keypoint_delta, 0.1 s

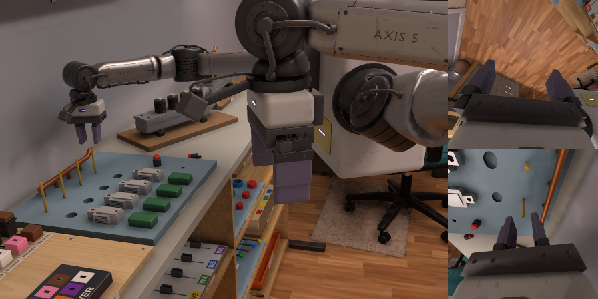R -393 447 1255, 0 100 0, -100 0 5, 30. L 52 237 518, 0 100 0, -16 0 99, 94. Base. Camera 1476, -2 37 93, 100 5 0

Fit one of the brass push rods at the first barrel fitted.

R499503500502499500502499500 B500500500
